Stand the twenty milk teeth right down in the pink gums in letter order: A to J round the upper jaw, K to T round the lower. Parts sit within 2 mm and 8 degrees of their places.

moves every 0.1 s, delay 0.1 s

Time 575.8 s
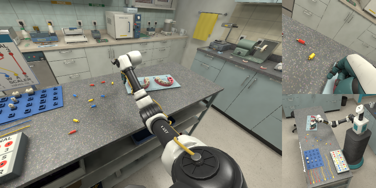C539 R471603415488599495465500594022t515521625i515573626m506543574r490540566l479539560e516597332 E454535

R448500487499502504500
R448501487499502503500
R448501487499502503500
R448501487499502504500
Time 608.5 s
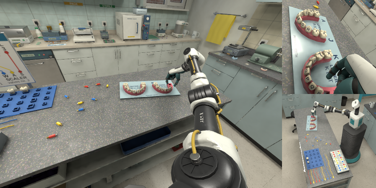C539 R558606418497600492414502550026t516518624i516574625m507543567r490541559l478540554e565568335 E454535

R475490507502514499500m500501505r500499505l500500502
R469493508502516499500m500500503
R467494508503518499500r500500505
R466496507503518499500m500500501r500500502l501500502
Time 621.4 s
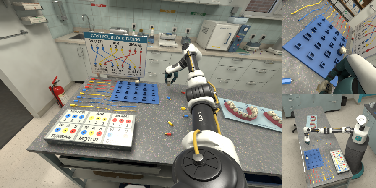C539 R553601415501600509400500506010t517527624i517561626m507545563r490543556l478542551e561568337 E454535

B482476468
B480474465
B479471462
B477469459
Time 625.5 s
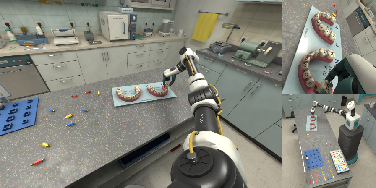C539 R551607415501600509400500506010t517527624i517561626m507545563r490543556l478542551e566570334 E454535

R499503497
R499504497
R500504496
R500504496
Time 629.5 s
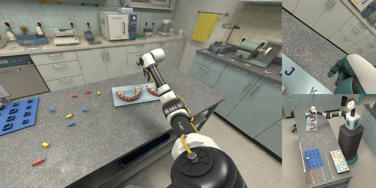C539 R514602427508600503470500595030t516515624i515578626m507544574r490540566l478539560e541591335 E454535

R479501496500518499500
R481501496500517499500
R482500496500515500500
R486500496500512500500
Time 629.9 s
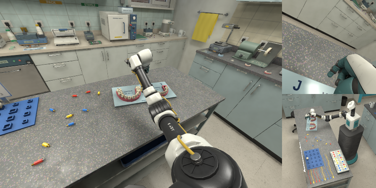C539 R504603426508600500499500600030t516515624i515578626m507544574r490540566l478539560e522593335 E454535

R490499497500509499500
R494499498500506499500
R496499498501503500500
R498498498
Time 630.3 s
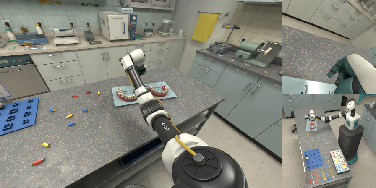C539 R500604425509600499511500599030t516515624i515578626m507544574r490540566l478539560e517593334 E454535

R499497498500500500500
hold
hold
hold
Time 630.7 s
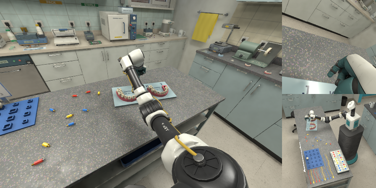C539 R499604425509600499512500599030t516515624i515578626m507544574r490540566l478539560e516593334 E454535

hold
R501498500
hold
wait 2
B501502503
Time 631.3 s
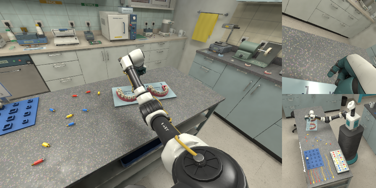C539 R499604426509600499512500599030t516515624i515578626m507544574r490540566l478539560e516592334 E454535

B505507512
B510515524
B515524537
B519531548
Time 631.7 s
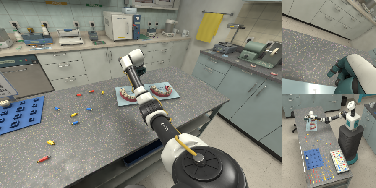C539 R499604425508600499512500599030t516515624i515578626m507544574r490540566l478539560e514592334 E454535

B523537558
R499498499 B525542565
B527546571
B528548575
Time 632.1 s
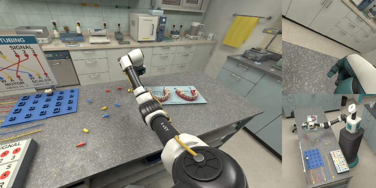C539 R499604425509600499512500599030t516515624i515578626m507544574r490540566l478539560e509592333 E454535

B529549576
B528549575
B527546571
B525541564
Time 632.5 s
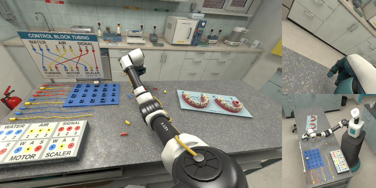C539 R500604425509600499512500599030t516515624i515578626m507544574r490540566l478539560e511592334 E454535

B522537557
B518530547
B514523536
B510515524
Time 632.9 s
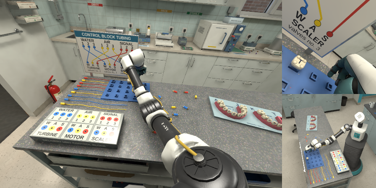C539 R500604426509600499512500599030t516515624i515578626m507544574r490540566l478539560e518592334 E454535

B504507511
hold
hold
hold
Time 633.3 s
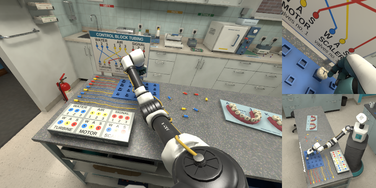C539 R501604426509600499512500599030t516515624i515578626m507544574r490540566l478539560e518592335 E454535

hold
hold
hold
hold
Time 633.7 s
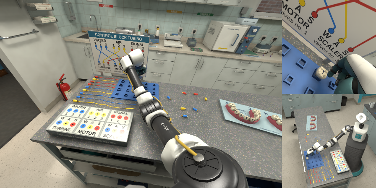C539 R499604426509600499512500599030t516515624i515578626m507544574r490540566l478539560e516592334 E454535

hold
R500496503
R500495508
R501495512
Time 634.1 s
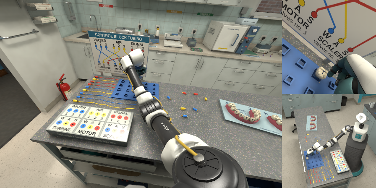C539 R499603427509600499512500599030t516515624i515578626m507544574r490540566l478539560e515591335 E454535

R501497515
R501500516
R501504515
R502505512
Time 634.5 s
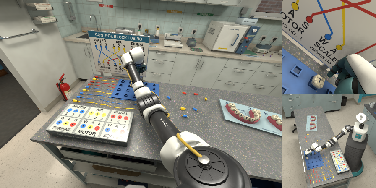C539 R500603433509600498512501599030t516515624i515578626m507544574r490540566l478539560e512584337 E454535

R501505508
R501502504
R500500501
hold
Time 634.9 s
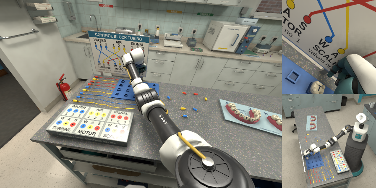C539 R500606438509600498512501599030t516515624i515578626m507544574r490540566l478539560e510579338 E454535

R500498498
hold
R501498498
R501497498t500501500i500499500
R501492498t500506499i500494499m500500499l501500499
R500487497500500501500t500501500i500499500m499500500l501500500
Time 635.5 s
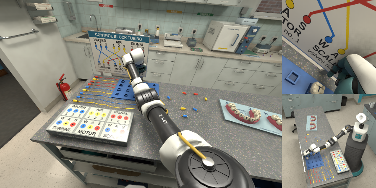C539 R500606438509600499512500599030t516515624i515578626m507544574r490540566l478539560e510579338 E454535

R500488497500500503500t500505500i500495500m500500499l501500499
R501493497501500503500t500499500i500502500m500500501l500500501
R502499498501500504500
R501504498500500504500t499498500
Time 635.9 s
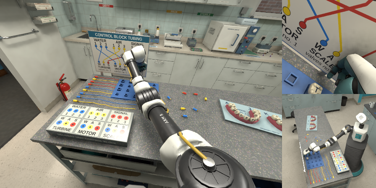C539 R500603438506600499512500599024t516519624i515574625m506544574r490540566l479539559e511579339 E454535

R501506498500500503500
R501507497501500502500
R500506498
R500503498500500501500
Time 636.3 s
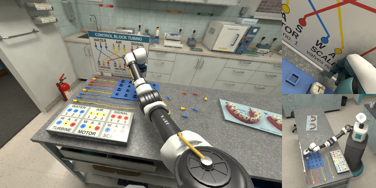C539 R501606438501600500512500599027t515517624i515576625m506544575r490540566l479539560e513582338 E454535

R500500498
hold
hold
R500498498
R500500498t500505500i500496500
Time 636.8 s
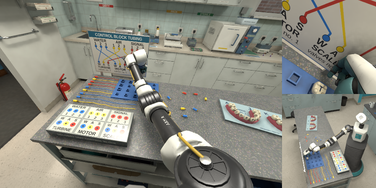C539 R501607438500600500512500599027t515517624i515576625m506544575r490540566l479539560e513582338 E454535

R500509498
R500519497t500505500i500496500
R500518497t500504500i500496500
R500510498t500504500
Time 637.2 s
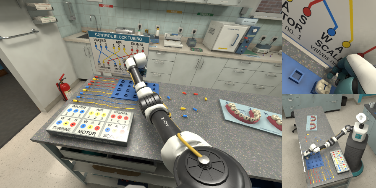C539 R500614438500600499512501599020t515523624i515572625m506544575r490540566l479539560e514586337 E454535

Ri500496500
R500499498t500504500i500496500
Rt500504500
Rt500501500i500496500
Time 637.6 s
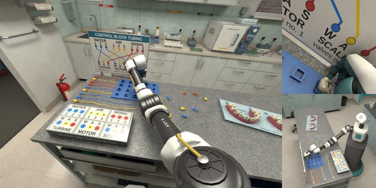C539 R500615438500600500512500599015t515526624i515568625m506544575r490540566l479539560e514586337 E454535

Rt500503499i500497499m500500499l500500499
Rt501509498i501491498m500500497r500500498l500500497
R500497498t502516496i502487496r500500497l501500497
R500491498t501515496i502487496m500500497
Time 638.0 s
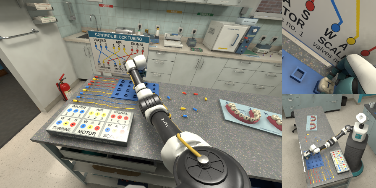C539 R500615438500600500512500599013t515527624i515567625m506544573r490540565l478539558e514586337 E454535

R500483498t501516496i502486496m500500497r500500497l501501497
R501475497501499500500m500500497r500500497
R501471497m500500497
R502472496500497500500m500500497r500500497l500500498
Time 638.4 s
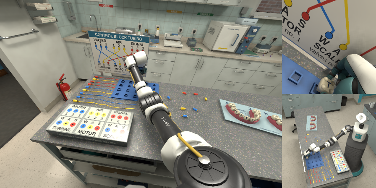C539 R501608438500600500511500599012t515528624i516567625m507544569r490540561l479540555e514584338 E454535

R503476494499494500500
R506482491500490500500m500500497r500501497l500500498
R508488489500486500500
R509493487500484500500m500500497r500501498l500501498
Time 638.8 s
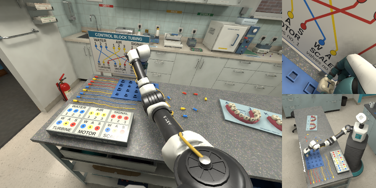C539 R503599435500600500497500600012t515528624i516567625m507544566r490541558l478540553e519584339 E454535

R509495486500482500500
R509496485500482501500
R510496485499482501500t502515496m500501499r500501499l500501499
R510496486500481500500
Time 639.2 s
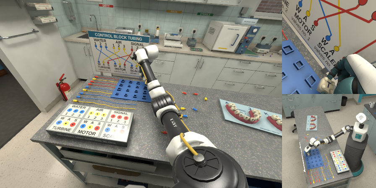C539 R506598430500600500474500597012t515528624i516567625m507544564r490541557l478541551e529587338 E454535

R509497486500481500500
R509497486499482501500
R510497486499482501500
R510497486500482500500
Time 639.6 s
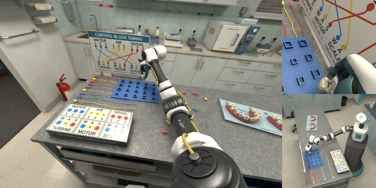C539 R511598424500600500445500583013t515528624i516567625m507545563r490542556l478542551e545586337 E454535

R509498485500482500500
R509498485500481501500
R510498486500481501500
R510499486500482500500
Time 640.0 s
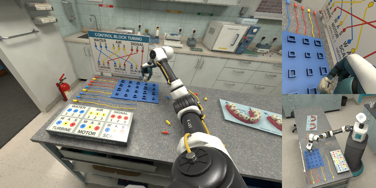C539 R514598419500600500426500567013t515528624i516567625m507545563r490542556l478542551e554584335 E454535

R509500486499482500500
R509500486499482501500
R510500486500482501500
R510500485500482500500
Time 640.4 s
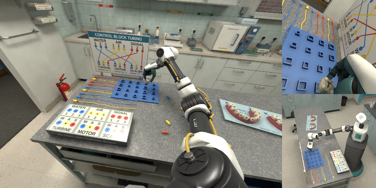C539 R518599414500600500411500545013t515528624i516567625m507545563r490542556l478542551e561579334 E454535

R510500485500482500500
R510501485500482500500
R510501486500482500500
R509501487499483500500
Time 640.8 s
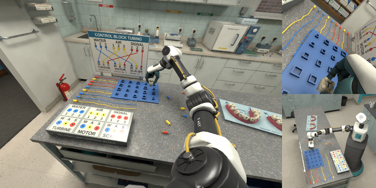C539 R522600408500600501402500519013t515528624i516567625m507545563r490542556l478542551e566576333 E454535

R507500488499485500500
R505500489500488500500
R504499491500491500500
R504499493500494500500
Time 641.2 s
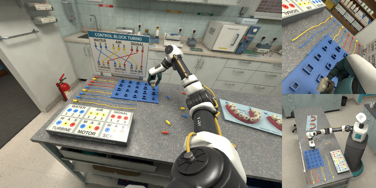C539 R525601404500600500400500498013t515528624i516567625m507545563r490542556l478542551e566575333 E454535

R502499495500497500500
hold
hold
R500498498500500500500
B499499499
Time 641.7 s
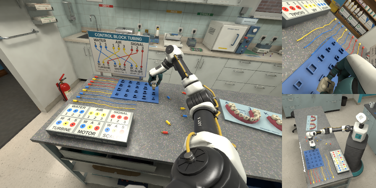C539 R526601403500600500400500494013t515528624i516567625m507545563r490542556l478542551e566575333 E454535

B496496497
B494493494
B491490492
B488487490
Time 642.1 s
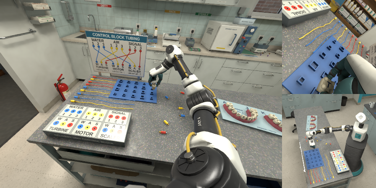C539 R526601403500600500400500494013t515528624i516567625m507545563r490542556l478542551e565575334 E454535

B486485488
B484483485
B482480483
B480478482
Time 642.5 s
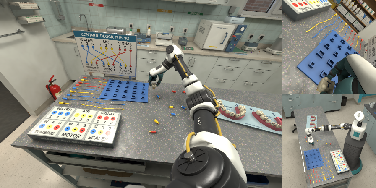C539 R526601403500600500400500494013t515528624i516567625m507545563r490542556l478542551e564575334 E454535

B477476480
R501498498 B475474478
B474472476
B472471475
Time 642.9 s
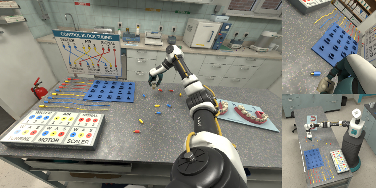C539 R526601403500600500400500494013t515528624i516567625m507545563r490542556l478542551e566575333 E454535

B471470474
B470468473
B469467472
B468467472
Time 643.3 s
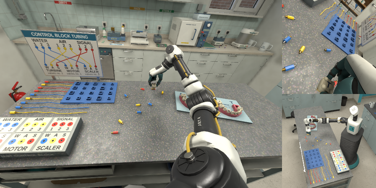C539 R526601403500600500400500494013t515528624i516567625m507545563r490542556l478542551e562575334 E454535

B468467472
B468467472
B468466471
B468466471
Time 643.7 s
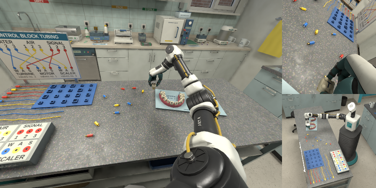C539 R526601403500600500400500494013t515528624i516567625m507545563r490542556l478542551e566575333 E454535

B469467472
B469468473
B470469474
B472470474
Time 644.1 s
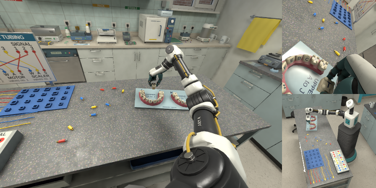C539 R526601403500600500400500494013t515528624i516567625m507545563r490542556l478542551e562575334 E454535

B473471475
B474473477
B476475479
B478476480
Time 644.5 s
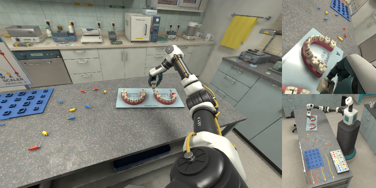C539 R525601403500600500400500494013t515528624i516567625m507545563r490542556l478542551e562575334 E454535

B480479482
B482481484
B484483486
B487485488
